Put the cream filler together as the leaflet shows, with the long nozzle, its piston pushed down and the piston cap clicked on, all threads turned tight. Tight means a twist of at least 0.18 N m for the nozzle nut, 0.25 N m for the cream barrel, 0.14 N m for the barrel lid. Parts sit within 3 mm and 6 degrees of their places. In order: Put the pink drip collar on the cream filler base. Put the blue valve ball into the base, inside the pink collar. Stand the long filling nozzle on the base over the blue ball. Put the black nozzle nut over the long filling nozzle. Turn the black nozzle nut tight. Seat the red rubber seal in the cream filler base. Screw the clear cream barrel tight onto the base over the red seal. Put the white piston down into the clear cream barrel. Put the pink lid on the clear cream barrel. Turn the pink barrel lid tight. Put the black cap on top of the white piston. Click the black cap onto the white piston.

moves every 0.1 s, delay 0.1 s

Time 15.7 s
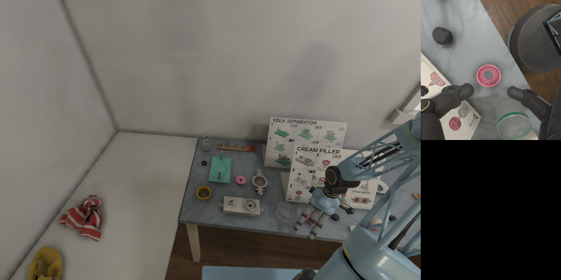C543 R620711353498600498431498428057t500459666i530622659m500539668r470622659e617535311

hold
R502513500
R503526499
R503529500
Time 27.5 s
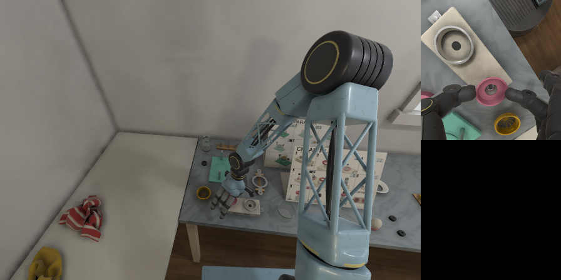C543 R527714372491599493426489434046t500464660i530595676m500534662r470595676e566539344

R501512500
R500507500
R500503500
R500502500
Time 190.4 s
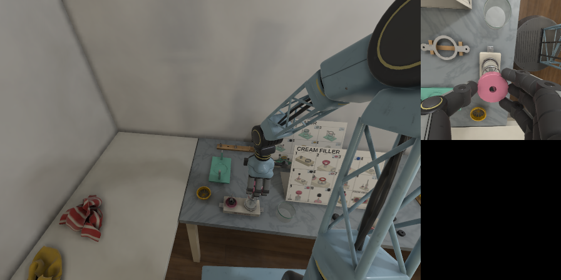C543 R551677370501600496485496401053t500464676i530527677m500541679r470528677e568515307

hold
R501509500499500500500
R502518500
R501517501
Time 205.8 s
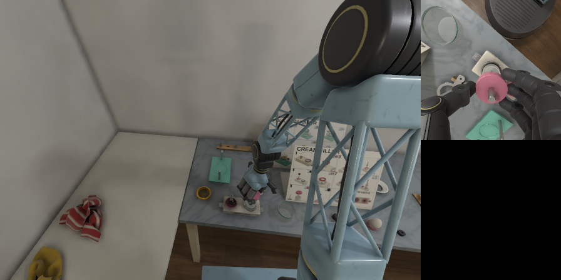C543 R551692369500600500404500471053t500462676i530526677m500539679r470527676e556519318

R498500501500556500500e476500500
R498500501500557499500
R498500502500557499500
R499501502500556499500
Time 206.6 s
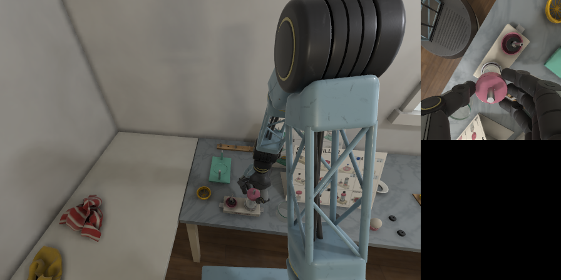C543 R551692369500600500477500597053t500462676i530526677m500538679r470527676e537520319

R501500503500557499500
R501500503500557500500e473506500
R501501502500556499500
R501500502500556499500
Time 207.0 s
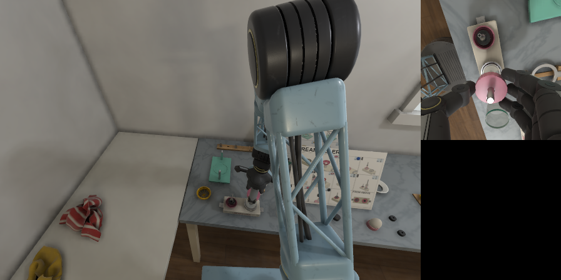C543 R551692369500600500556501583053t500462676i530526677m500538679r470527676e526523319

R502500502500556499500
R502501501500555499500
R502501501500554499500
R502500501500552499500e470511501
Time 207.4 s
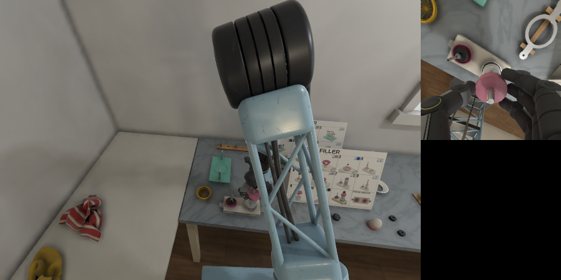C543 R551693369500600500596500527053t500462676i530526677m500538679r470527676e519525319

R502500500500551499500
R501501500500551499500
R502501500500552499500
R501500500500551499500e469516500
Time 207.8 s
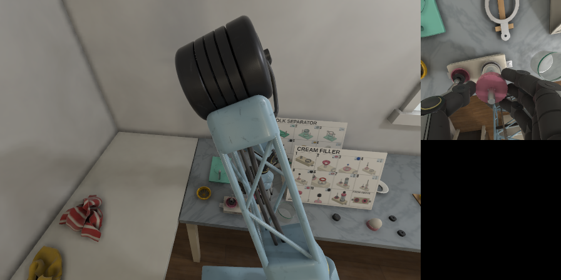C543 R551693369500600500589500455053t500462676i530526677m500538679r470527676e507530319

R500500499500549499500
R500501499500548499500
R500501499500548500500e472518500
R500500499500547500500
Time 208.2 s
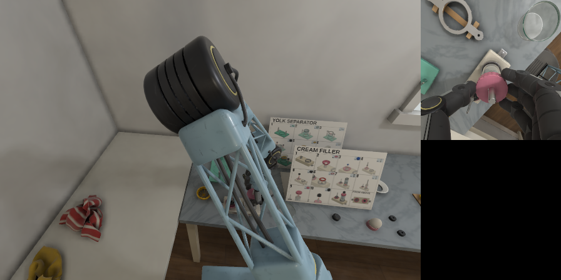C543 R551693369500600500529500404053t500463676i530526677m500539679r470527676e492538319

R500500499499547500500
R500500499499547500500
R499500499500542500500e477518500
R500501498500535499500
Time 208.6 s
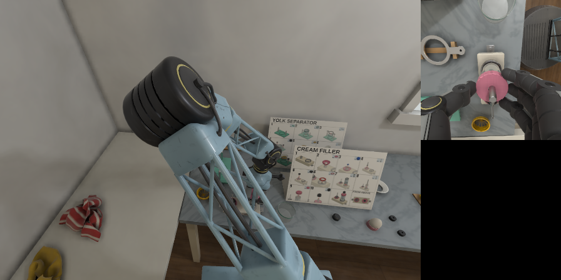C543 R551693370500600500472500404053t500463676i530527677m500539679r470527676e485543319

R500501498500523500500
hold
hold
Rt500510498m500489498
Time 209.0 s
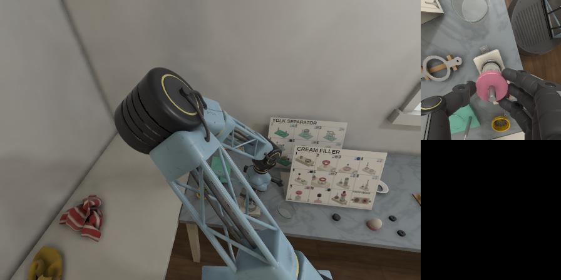C543 R551693370500600501449500414052t500463676i530527677m500539679r470527676e480548319

Rt500504499i500499500m500495499
Rt500499500i500501500m500501500
Rr500501500
R501500499m500501500r500502500
R501500499499501500500t500501500i500502500m500502500
Rt500499500i500503500m500503500r500503500
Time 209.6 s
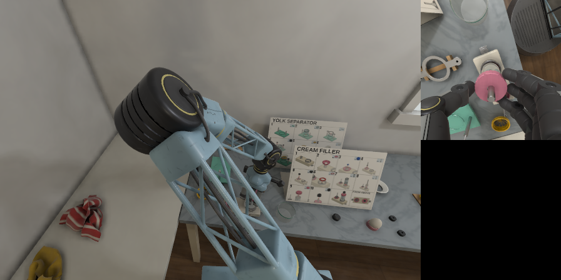C543 R551693369500600500448500415057t500460676i530529677m500540679r470529676e480548319

Rt500495500i500508501m500506500r500508501
Rt500490500i500514501m500508500r500514501
Rt500489500i500514501r500514502
Rt500494500m500503500r500510501
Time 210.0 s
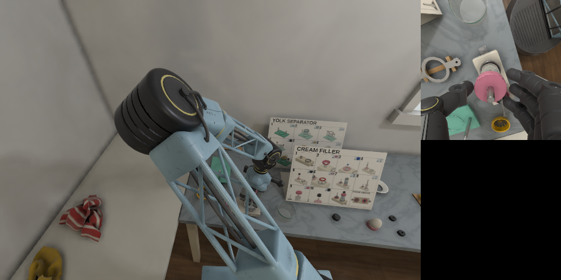C543 R551693369500600500448500415071t500453676i530541678m500547679r470540678e480548319

Rt500499500m500499499
R500500500t500502500m500498499
hold
R500499500
R500495500
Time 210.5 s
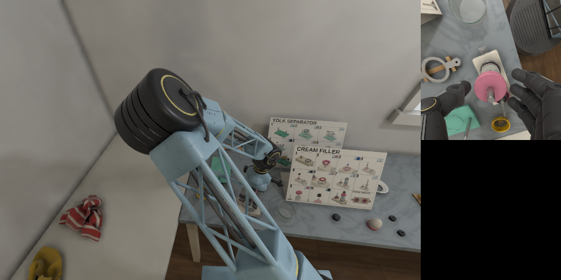C543 R551693369500600500448500415071t500451676i530545678m500546678r470545678e480548319

R500490500
R500481500
R500473500
R500477500
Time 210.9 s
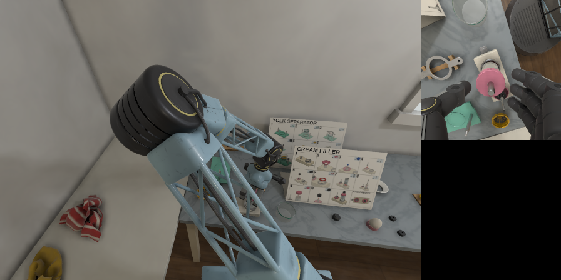C543 R551687369500600500448500415071t500452676i530545678m500546678r470545678e480545316

R501488500
R503492500500499499500
R508490499500498500500
R517491497500494500500e510494503
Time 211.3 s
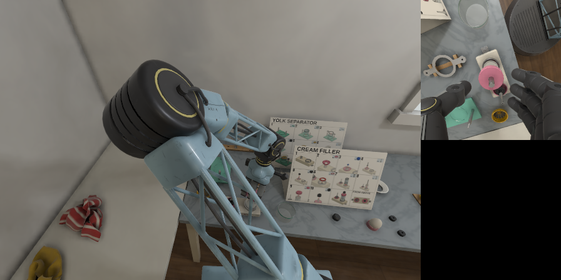C543 R553680369500600500449500414071t500452676i530545678m500546678r470545678e481541311

R528495497500491500500
R537502496500488500500e522497522
R544508495500486500500e526501531
R549514494500484500500e522513540
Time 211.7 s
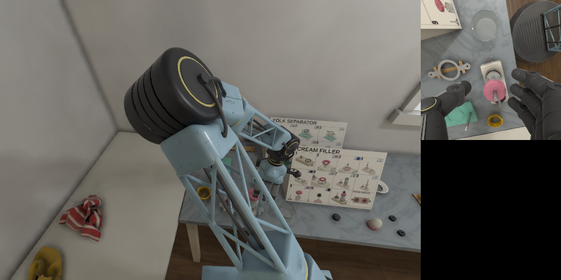C543 R567680367500600500464500407071t500452676i530545678m500546678r470545678e490539319

R552516494500483500500e515526547
R551515494500483500500e519525546
R549515494500484500500e533514539
R549514494501484500500e543505533
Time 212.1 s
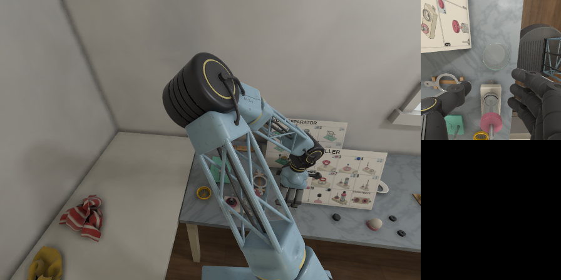C543 R589687364499600499488499401071t500452676i530545678m500546678r470545678e501548338

R549514494501485499500
R549514494500484499500
R549515494500484500500
R551515494501484500500e550509524
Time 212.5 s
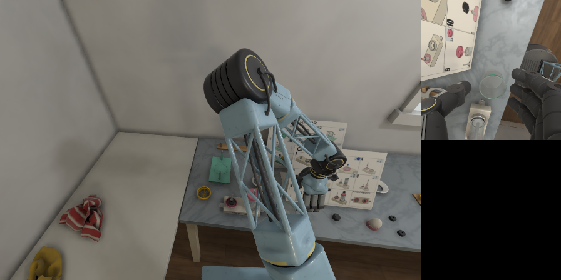C543 R607693362500600499509499400071t500452676i530545678m500546678r470545678e516549347

R551515493501484500500
R551515494501483499500
R552516494500482499500
R552516494500483499500e551515515
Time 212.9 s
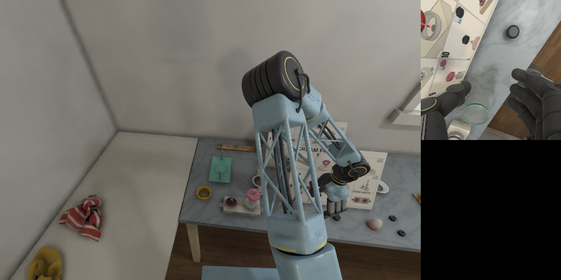C543 R629699359500600500533500406071t500452676i530545678m500546678r470545678e539553357

R551515494501484500500e549516513
R546514494501485500500
R538511495501488499500
R526507497501492499500
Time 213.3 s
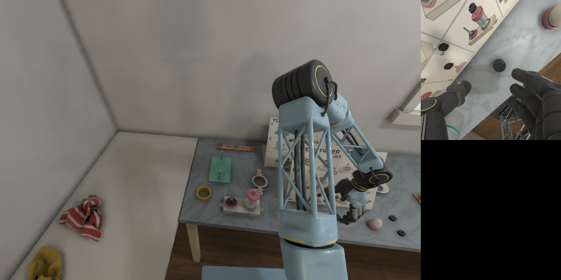C543 R650706356499600500556500417071t500452676i530545678m500546678r470545678e564561363

R515503498500495499500
R507502499
hold
hold
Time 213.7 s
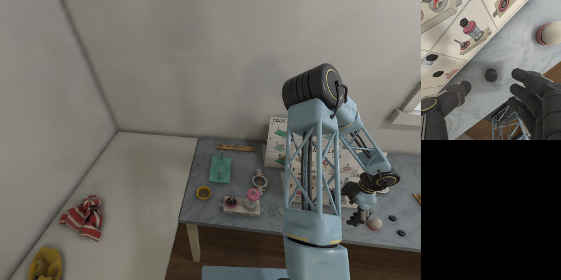C543 R655707356500600500559500420071t500452676i530545678m500546678r470545678e568562363

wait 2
R499500500
hold
R499500500
hold
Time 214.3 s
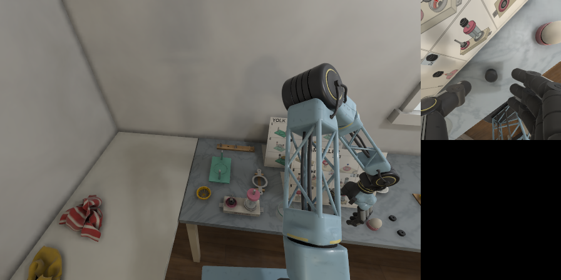C543 R655707356500600500559500419071t500452676i530545678m500546678r470545678e568562363

hold
R501515500i500499500m500499500r500499500
R502530499t500504500i500496500m500496500r500496500e514519510
R503533499t500508500i500492500m500492500r500492500e514521510
R502524500t500511500i500495500m500490500r500495500e511516507
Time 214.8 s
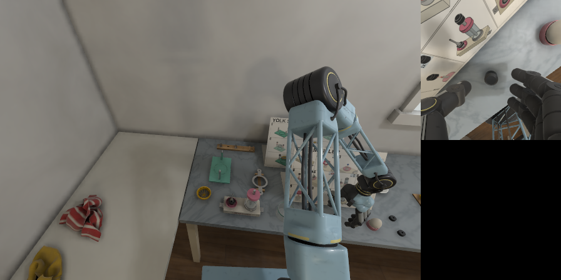C543 R655716356500600499559500419067t500453676i530543678m500544678r470543678e572568366

R500516499t500505500i500495500m500495500r500495500e507510504
R499512500t500505500i500495500m500495500r500495500e505507503
R500508500i500498500m500499500r500498500e503505502
Rt500507498i500497499m500497499r500496499e502502501
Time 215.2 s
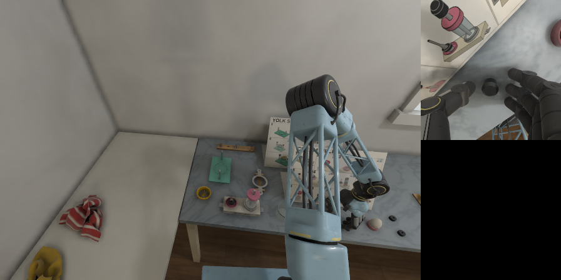C543 R655722356500600499559500419052t500461676i530537678m500536678r470537678e574572367

R500501499t500501500i500499500m500499500r500499500
Rt500504499i500497500m500498500r500497500
Rt500499500i500499500m500500501r500499500
Rt500499500
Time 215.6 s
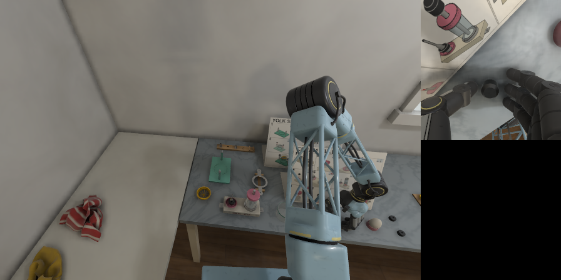C543 R656723356500600500559499419047t500464675i530534678m500534678r470534678e574572368

hold
R499501500r500501500
R498502499
hold
R499502500
hold
